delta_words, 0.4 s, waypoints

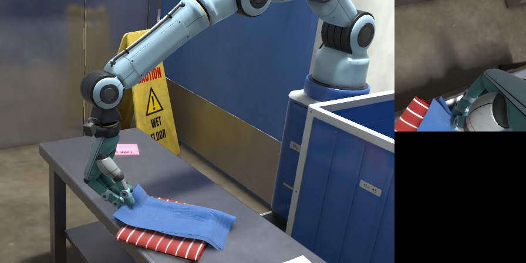R -111 607 1038, 67 71 -22, -68 70 22, 0, tips 17 47 149, 25 63 150, 4 60 149, -15 57 145, -32 60 130. Camera 652, 3 37 93, 100 -9 0

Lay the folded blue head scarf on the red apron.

R right 5 up 6 near 1 tipaway 0 open 72t501460500i500546500m500544501r497552500l498544501
